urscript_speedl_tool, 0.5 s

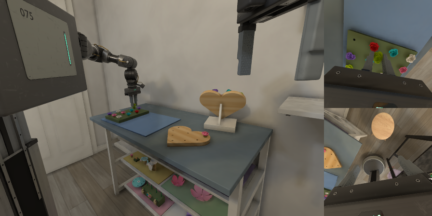R 153 9 227, 0 100 0, 4 0 -100, 110. L -213 246 1059, 0 100 1, -60 1 -80, 23. Camera 345, -1 26 97, 100 5 0

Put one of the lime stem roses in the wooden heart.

speedl(in_tool([0.000, 0.000, 0.000, 0.00, 0.00, 0.00]), a=5) # right
rq_move(0) # right
speedl(in_tool([0.231, 0.054, -0.009, 0.01, 0.00, 0.04]), a=5) # left
rq_move(202) # left
